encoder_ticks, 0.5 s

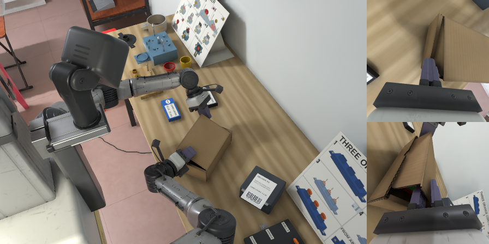R joints 62 -12 -116 87 -17 -81 38, 427 241 97, 88 42 -22, 34 -22 91, 15. L joints 35 52 -36 79 88 -73 -39, 559 386 89, 18 -52 -83, -75 -62 23, 0. Torso joints 379. Base. Camera 198 -435 1116, 20 62 -76, 92 -38 -7
2757,1909,723,3034,1855,1131,2482,15,2448,2635,1642,2949,3054,1214,1605,0,379,0,0,2048

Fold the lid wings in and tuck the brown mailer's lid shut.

2750,1932,706,3154,1854,1031,2459,14,2442,2632,1641,2949,3051,1223,1603,0,379,0,0,2048
